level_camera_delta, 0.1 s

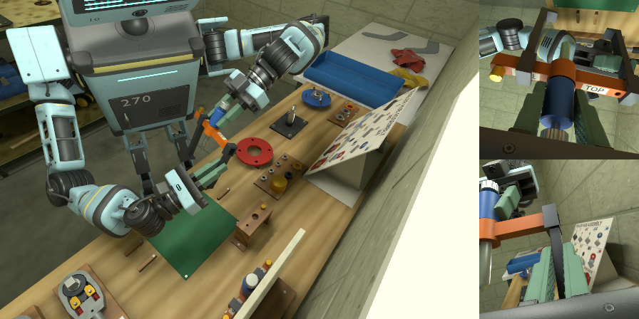R -15 460 383, 78 -31 54, 56 -1 -83, 11. L -27 393 476, -69 55 -47, 56 0 -83, 30. Base. Camera 701, 5 75 66, 100 -7 0

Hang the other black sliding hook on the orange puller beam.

R498499505500500500490 L503498497499500501470
